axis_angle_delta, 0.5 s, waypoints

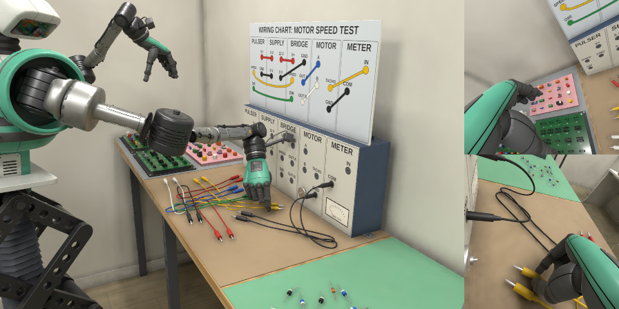R 513 -493 17, 12 -15 -98, -80 -60 0, 0, tips 15 35 124, 16 57 126, 7 45 63, -10 42 56, -22 42 51. L 489 -39 353, 0 0 -100, -100 0 0, 96, tips 15 12 123, 21 -106 124, 4 -106 125, -13 -107 122, -28 -104 102. Base. Camera -292 -1152 510, 67 67 -31, 70 -71 -1

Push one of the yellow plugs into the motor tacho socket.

right position: 0.0 0.0 4.4; rotation: 0.33 -0.43 0.84 2.4; gripper: 0.0; thumb: 0.1 0.4 -0.1; index: 0.1 -0.5 -0.2; middle: 0.0 -0.1 0.4; ring: 0.0 -0.1 0.2; little: 0.1 -0.1 0.3
left position: 0.0 0.0 0.0
base: 0.0 0.0 0.0
